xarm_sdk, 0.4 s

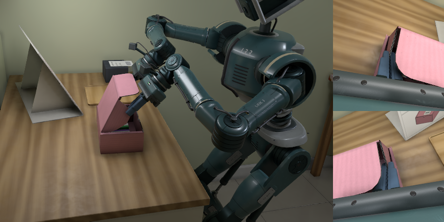R 515 -83 948, 70 -6 -71, -13 -99 -4, 2. L 522 102 947, 71 1 -71, 5 -100 4, 2. Base. Camera 728 1129 1464, -27 -86 -44, -96 27 7
right.set_servo_cartesian([515.2, -83.2, 948.3, -177.0, -44.8, -9.4])
right.set_gripper_position(14)
left.set_servo_cartesian([521.9, 101.7, 946.6, 176.9, -45.0, 4.8])
left.set_gripper_position(14)
base.move(0.0, 0.0, 0.0)

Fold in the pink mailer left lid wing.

right.set_servo_cartesian([514.6, -82.4, 921.4, -170.1, -59.5, -16.8])
right.set_gripper_position(3)
left.set_servo_cartesian([519.9, 98.7, 921.5, 170.7, -59.8, 11.5])
left.set_gripper_position(1)
base.move(-0.1, 0.1, 0.0)
